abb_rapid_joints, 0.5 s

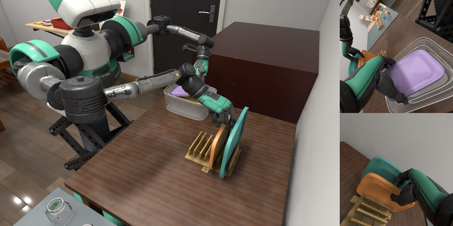R joints 104 16 -98 91 43 -73 85, 612 44 960, 26 0 -97, 97 0 26, 22, tips 15 28 125, 24 65 125, 6 65 125, -10 40 66, -21 39 60. L joints 66 90 -59 115 120 -68 -74, 402 300 921, 12 2 -99, 0 100 2, 96, tips 14 16 122, 21 -107 124, 4 -106 125, -12 -102 122, -28 -102 103. Torso joints 217. Base. Camera 740 -557 1427, -40 71 -58, 87 49 0
T_ROB_R: MoveAbsJ [104.3,16.4,-97.9,91.0,42.8,-73.4,85.0], vmax, fine, tool0;
T_ROB_R: g_MoveTo 22.0;
T_ROB_R: Set_thumb [14.6,28.1,124.6];
T_ROB_R: Set_index [24.0,65.3,125.3];
T_ROB_R: Set_middle [5.9,64.9,125.4];
T_ROB_R: Set_ring [-9.9,40.2,66.0];
T_ROB_R: Set_little [-21.1,38.8,59.7];
T_ROB_L: MoveAbsJ [65.6,90.1,-59.0,115.4,120.5,-68.2,-73.8], vmax, fine, tool0;
T_ROB_L: g_MoveTo 96.0;
T_ROB_L: Set_thumb [14.4,15.6,121.5];
T_ROB_L: Set_index [21.1,-106.9,123.6];
T_ROB_L: Set_middle [4.0,-106.0,124.6];
T_ROB_L: Set_ring [-12.1,-102.3,121.9];
T_ROB_L: Set_little [-28.4,-102.4,103.4];
Set_torso [217.0];
Set_base [0.0,0.0,0.0];

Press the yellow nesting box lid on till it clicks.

T_ROB_R: MoveAbsJ [103.8,16.4,-98.1,90.9,42.3,-73.2,85.3], vmax, fine, tool0;
T_ROB_R: g_MoveTo 21.9;
T_ROB_R: Set_thumb [14.6,28.2,124.6];
T_ROB_R: Set_index [24.1,64.7,125.5];
T_ROB_R: Set_middle [5.9,64.5,125.3];
T_ROB_R: Set_ring [-10.0,40.3,65.7];
T_ROB_R: Set_little [-20.8,38.7,59.8];
T_ROB_L: g_MoveTo 91.6;
T_ROB_L: Set_thumb [14.3,3.8,124.4];
T_ROB_L: Set_index [20.1,-98.9,125.6];
T_ROB_L: Set_middle [4.0,-103.1,125.5];
T_ROB_L: Set_ring [-11.8,-100.7,122.3];
T_ROB_L: Set_little [-28.3,-100.4,104.3];
Set_base [-0.1,-0.1,0.0];
